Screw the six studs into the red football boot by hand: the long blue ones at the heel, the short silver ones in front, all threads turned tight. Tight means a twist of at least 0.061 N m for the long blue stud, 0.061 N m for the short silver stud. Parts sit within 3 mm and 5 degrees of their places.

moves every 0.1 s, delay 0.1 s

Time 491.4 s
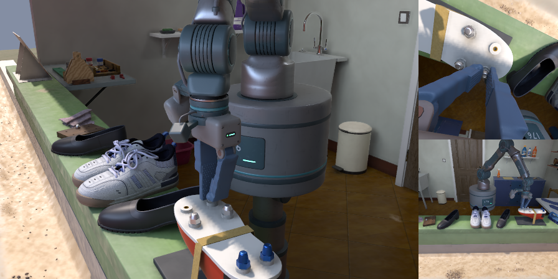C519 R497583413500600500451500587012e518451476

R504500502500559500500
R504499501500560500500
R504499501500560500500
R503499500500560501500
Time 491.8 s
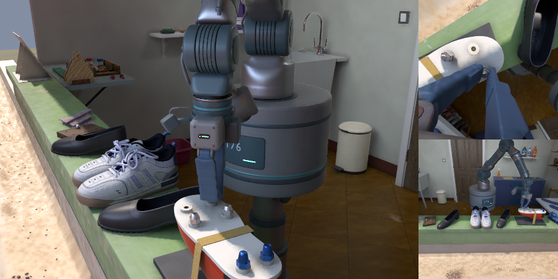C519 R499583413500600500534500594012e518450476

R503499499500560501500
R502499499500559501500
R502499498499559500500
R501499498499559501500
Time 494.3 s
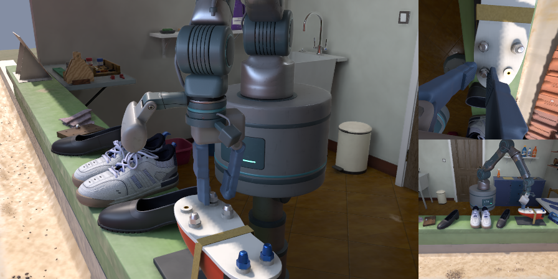C519 R496583411500600500403500477024e517452475

R498498499500481500500
R499497498500464499500
R501498497500448499500
R504498497499441499500
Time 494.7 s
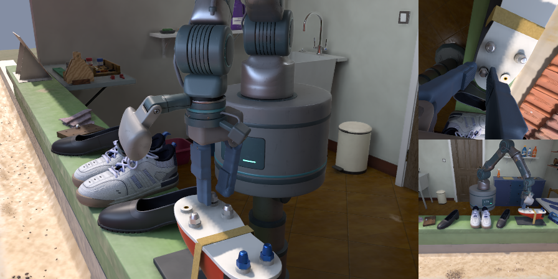C519 R496582410500600501425500434024e517452475

R505498498499439499500
R505498500499439499500
R505499500500439499500
R506499502500439499500
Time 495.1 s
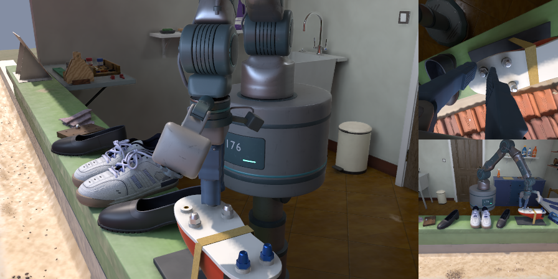C519 R498582409500600500494500400024e518452474

R506499503499439499500
R505498505499439499500
R504498506500440499500
R503499506500440499500
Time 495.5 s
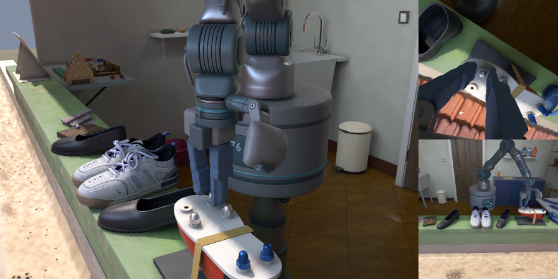C519 R500582409500600500574500433024e519451475

R502499507500439499500
R500499507500439499500
R499499508500439499500
R498499507500439500500
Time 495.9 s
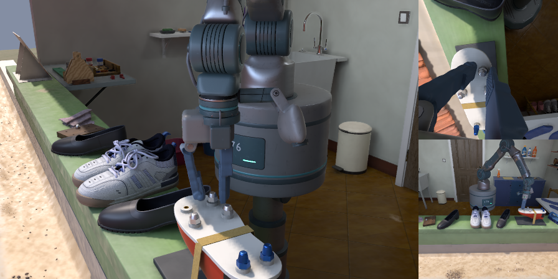C519 R501582412500600500599500516024e520450476

R497498506500439500500
R496498505500440499500
R495499505500440499500
R494499504500439500500
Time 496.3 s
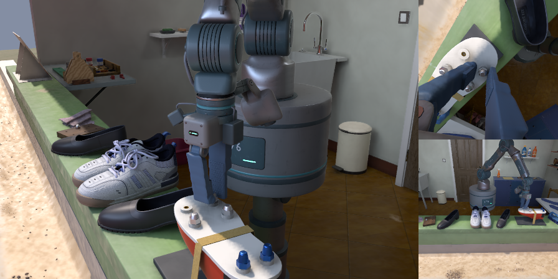C519 R499582414500600500550500587024e519450477

R494499503500439500500
R494499501500439500500
R495499500500442500500
R497499498500455500500
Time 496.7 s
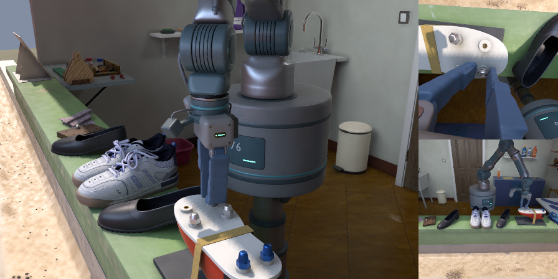C519 R497583414500600500464500593024e518450477

R500499497500470500485
R501500498500485500500
R500500501
R500501501
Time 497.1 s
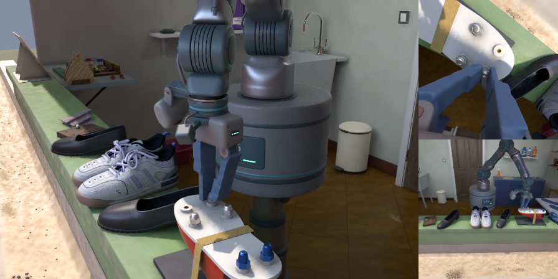C519 R497583413500600501431500573012e518451476

hold
R500501501499500500497
R500501501499500500497
R500501501499501500497
R500501501500501499497
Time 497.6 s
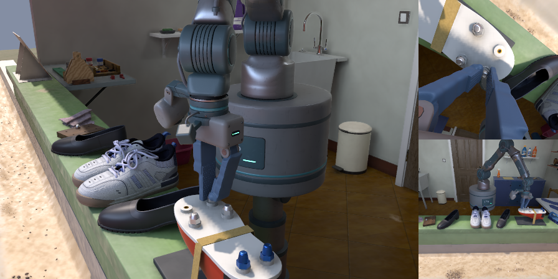C519 R497583413500600500431499573012e518451476

R500501501500501499497
R500501501499500500497
R500501501499500500497
R500501501499501500497
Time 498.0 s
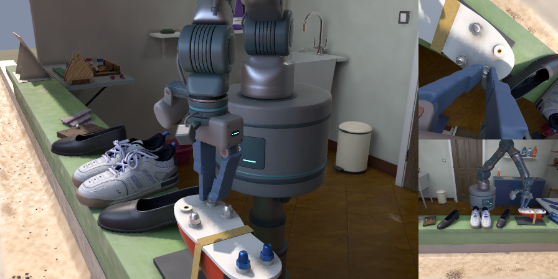C519 R497583413500600500431500573012e518451476

R500501501500501500497
R500501501500501500497
R500501501499500500497
hold
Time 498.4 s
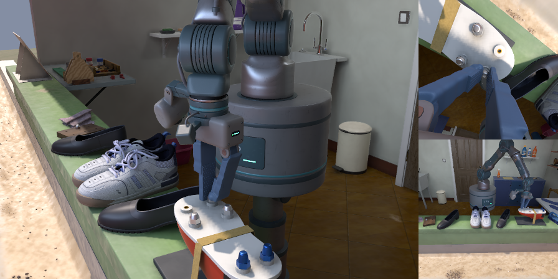C519 R497583413500600501431499573012e518451476

hold
R500500502500513500500
R501500502500527500500
R502500502500543500500
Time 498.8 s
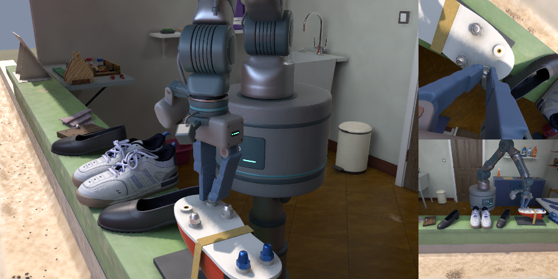C519 R497583413500600500436500577012e518451476

R503500502499554500500
R504500502499559501500
R504500501500561501500
R503500500500561500500
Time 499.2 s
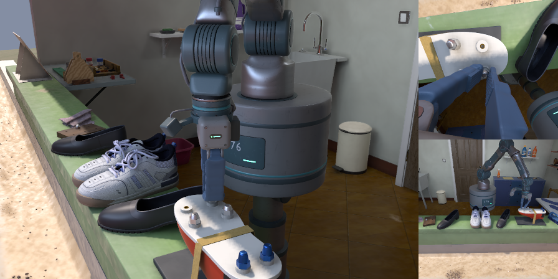C519 R498583413499600500512500599012e519450476

R503500500499560500500
R503500499499560500500
R502500499500561500500
R501500498500561501500
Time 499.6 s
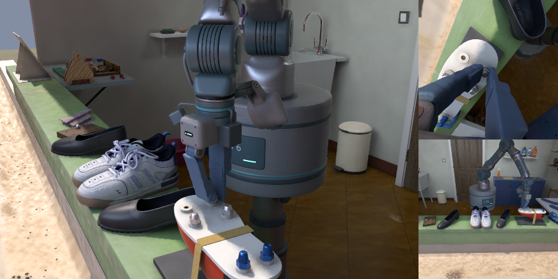C519 R499583412500600500577500563012e519450476

R501500498500560501500
R500500498499560501500
R499500498499560501500
R498500499500561501500
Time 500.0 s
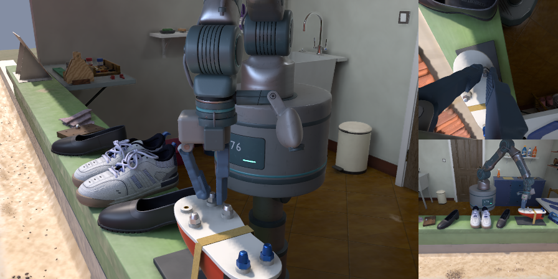C519 R500583411501600500598500481012e519451475

R498500499500561501500
R497500500500560501500
R497500500500560501500
R497500501501560501500
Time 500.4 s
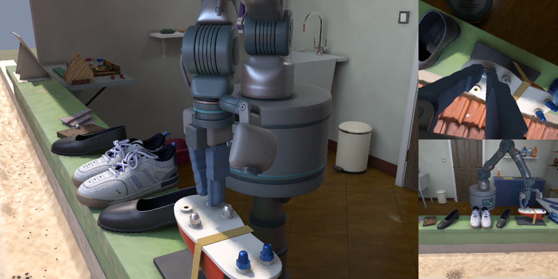C519 R499583410501600500549499413012e518452475

R497500502501561501500
R497500503501561501500
R497500503501560501500
R498500504501560501500
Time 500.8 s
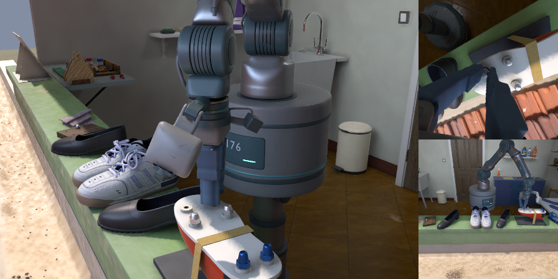C519 R497583410501600499464500407012e517452475

R498500504501559501500
R499500504501549501500
R500500503501535501512
R500500502501519500500
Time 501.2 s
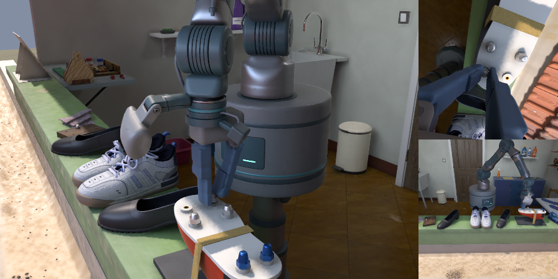C519 R496583411500600499408500461012e517452475

hold
hold
R501499501500499500500
R499499500500492500500
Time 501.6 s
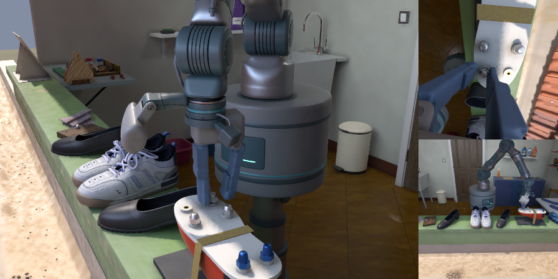C519 R496583411500600500403500477024e517452475

R498498499500482500500
R499497498500464500500
R502497498500449499500
R504498498500441499500
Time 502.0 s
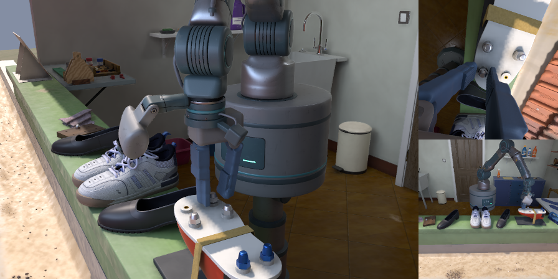C519 R496583410500600500413500450024e517452475

R505499498499439499500
R505499499499439499500
R506499501499439499500
R506498502500439499500
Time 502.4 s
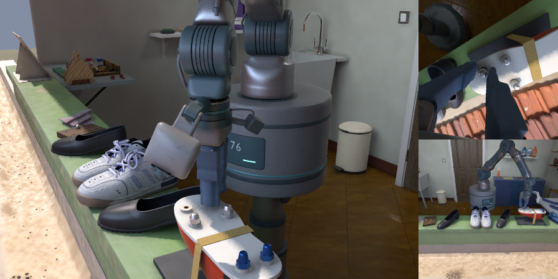C519 R498583408500600500494500400024e518452474

R505498503500439499500
R504499504499439499500
R504499506499439499500
R503498507500440499500
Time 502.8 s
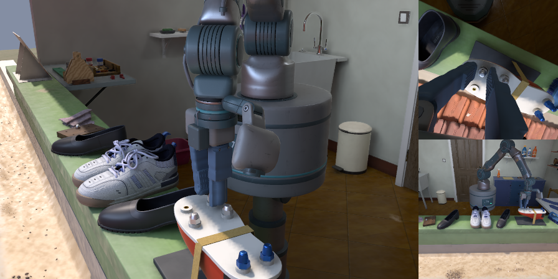C519 R500583409500600500566500425024e519452474

R502498507500440500500
R500499507500439499500
R499499507500439499500
R498499507500439499500
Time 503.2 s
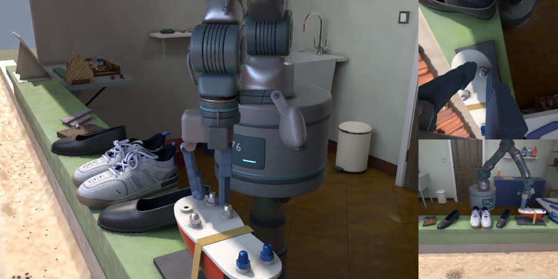C519 R501583411500600500600500504024e520450476

R497499507500439500500
R496499506500439500500
R495499505500440500500
R495499503500440500500
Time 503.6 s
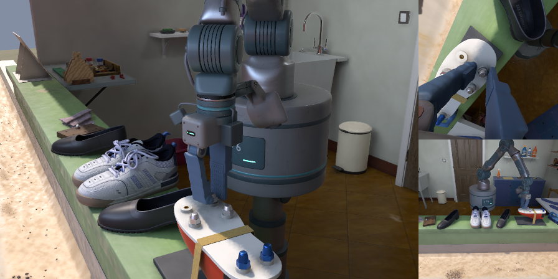C519 R500583414500600500559500581024e519450477

R494498502500439500500
R494498501500439500500
R495499500500442500500
R497500499500454500500
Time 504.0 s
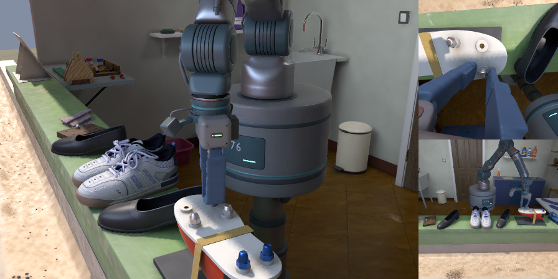C519 R497583414500600500474500597024e518450477

R499500498500470500485
R500500498500485500500
R501500500
hold
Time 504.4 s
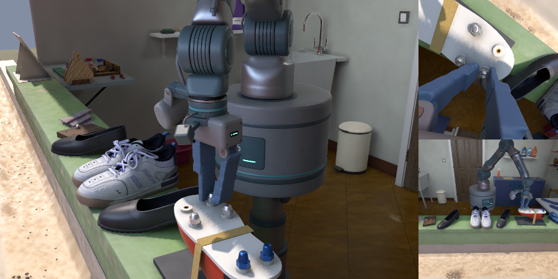C519 R497583413500600500431500573013e517451476

hold
R500500501500501500496
hold
hold
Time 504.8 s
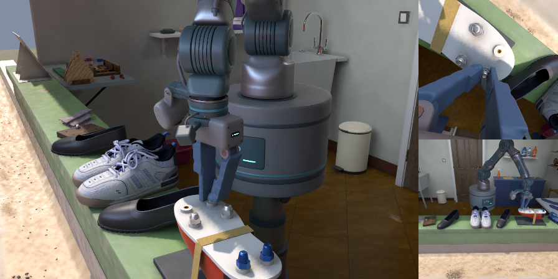C519 R497583413499600501431499573012e518451476

R501500502499512499500
R502500502499526500500
R503500503499542500500
R503500502499554500500
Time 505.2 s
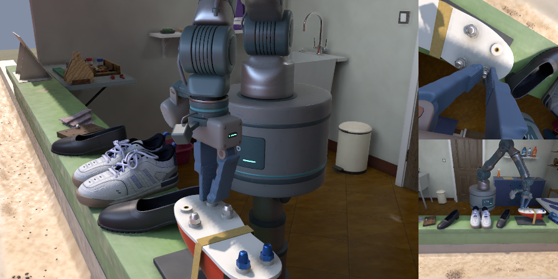C519 R497583413499600500445499584012e518451476

R504500502499559500500
R504500501500560500500
R504500500500560500500
R504500500499560500500
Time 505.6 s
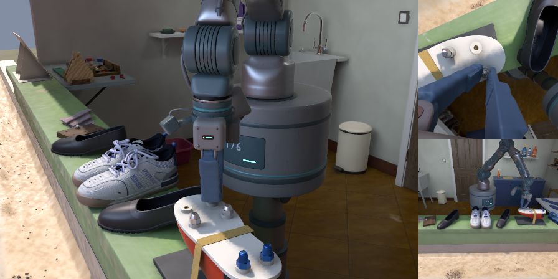C519 R499583413500600501534499594012e518451476

R503500499499560501500
R503500498499560501500
R502500498499559501500
R501500498499559501500
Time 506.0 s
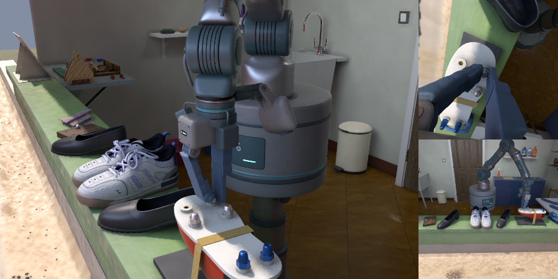C519 R500583412500600501590500544012e519451475

R500500498499559501500
R499500498500560501500
R498500498500560501500
R498500498500560501500
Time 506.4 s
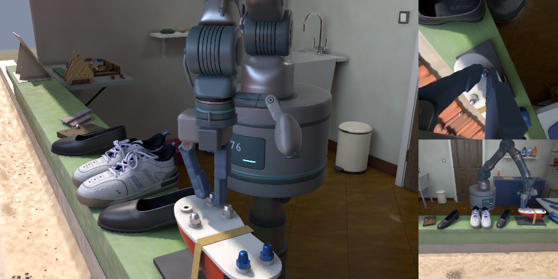C519 R500583411500600500592500460012e519451475

R497500499500560501500
R497500500500559501500
R496500501500559502500
R496500501501560502500
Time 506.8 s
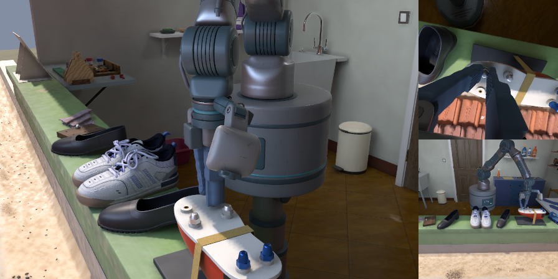C519 R498583409501600500518499402012e518452474

R496500502501560501500
R497500503500559501500
R497500504501559501500
R498500504501558501500
